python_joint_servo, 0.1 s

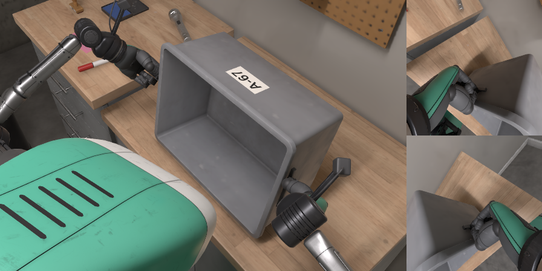R joints 99 50 -76 135 -114 76 -9, 448 -1 1062, 34 84 -43, 51 -54 -67, 0, tips 21 44 80, 18 44 123, 6 44 75, -10 40 66, -22 39 60. L joints -35 68 67 115 101 -76 92, 441 398 1062, 36 -84 -41, -51 -54 67, 0, tips 21 -45 80, 17 -47 124, 6 -44 74, -10 -40 66, -22 -39 59. Torso joints 219. Camera 22 -251 1749, 41 50 -76, 78 -63 0
right.servo_j([1.731, 0.873, -1.322, 2.353, -1.989, 1.320, -0.162])
right.gripper.move(0.000)
right.move_thumb(0.021, 0.044, 0.080)
right.move_index(0.018, 0.044, 0.123)
right.move_middle(0.006, 0.044, 0.075)
right.move_ring(-0.010, 0.040, 0.066)
right.move_little(-0.022, 0.039, 0.060)
left.servo_j([-0.605, 1.192, 1.162, 2.005, 1.764, -1.319, 1.601])
left.gripper.move(0.000)
left.move_thumb(0.021, -0.045, 0.080)
left.move_index(0.017, -0.047, 0.124)
left.move_middle(0.006, -0.044, 0.074)
left.move_ring(-0.010, -0.040, 0.066)
left.move_little(-0.022, -0.039, 0.059)
torso.move(0.219)

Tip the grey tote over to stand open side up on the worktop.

right.servo_j([1.724, 0.867, -1.330, 2.353, -2.011, 1.318, -0.152])
right.move_index(0.019, 0.034, 0.118)
right.move_middle(0.006, 0.044, 0.074)
left.servo_j([-0.607, 1.186, 1.152, 2.009, 1.755, -1.305, 1.597])
left.move_thumb(0.022, -0.045, 0.080)
left.move_index(0.018, -0.040, 0.121)
left.move_middle(0.006, -0.043, 0.075)
